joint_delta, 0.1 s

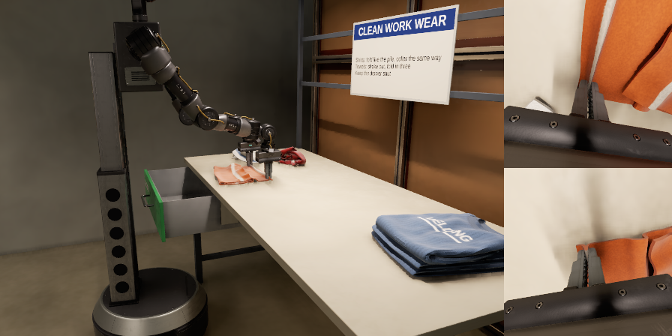R joints 33 -12 -12 46 18 -79 -101, 587 -112 840, 1 0 -100, -99 -16 -1, 4. L joints 24 -10 -14 60 36 -84 -101, 547 147 840, 2 0 -100, -99 -15 -2, 4. Torso joints 943. Base. Camera 160 -1890 1340, 19 95 -24, 98 -20 -1

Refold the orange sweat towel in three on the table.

R451518463642525440493496 L466532441615516447479496 B500500500
